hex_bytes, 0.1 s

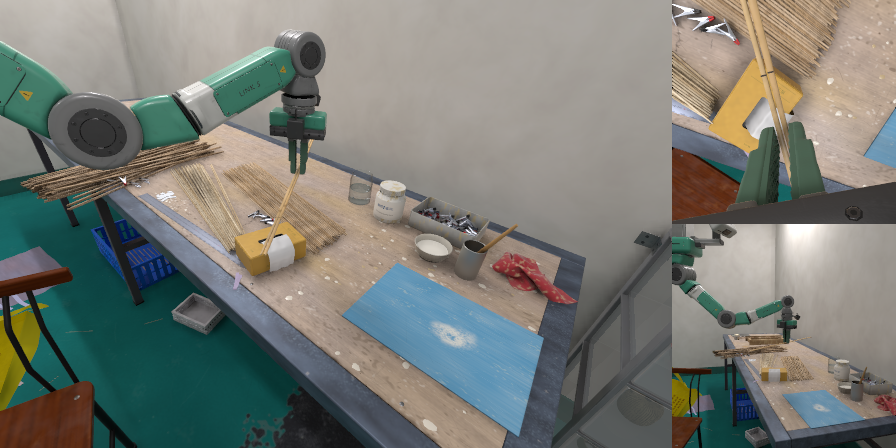R -64 265 637, 0 100 0, 100 0 -6, 10. Base. Camera 497, 4 54 84, 100 -8 0

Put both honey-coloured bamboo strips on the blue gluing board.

800800800800800800EBE94789C73F
